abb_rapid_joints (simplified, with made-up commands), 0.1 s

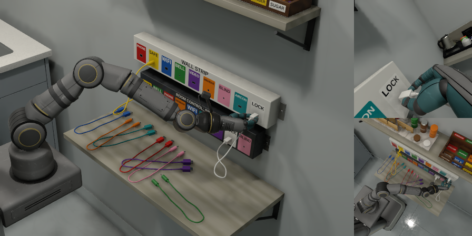R joints 23 44 -33 82 156 30 -53, 577 -451 278, 99 -2 -15, -2 -100 0, 5, tips 12 27 104, 13 53 105, 5 36 56. Torso joints 574. Base. Camera -532 -1204 1139, 60 58 -55, 71 -70 3
MoveAbsJ [23.2,43.9,-32.9,81.8,156.3,30.3,-52.9], v10, fine, tool0;
g_MoveTo 4.7;
Set_thumb [12.3,27.1,103.6];
Set_index [13.0,52.8,105.3];
Set_middle [5.4,36.0,56.3];
Set_torso [573.8];
Set_base [0.0,0.0,0.0];

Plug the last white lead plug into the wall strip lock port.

MoveAbsJ [23.3,43.9,-32.9,82.0,156.2,30.5,-52.8], v20, fine, tool0;
g_MoveTo 17.6;
Set_thumb [13.3,17.1,104.6];
Set_index [13.0,60.8,105.3];
Set_middle [5.4,36.0,61.3];
Set_base [-0.1,0.0,0.0];
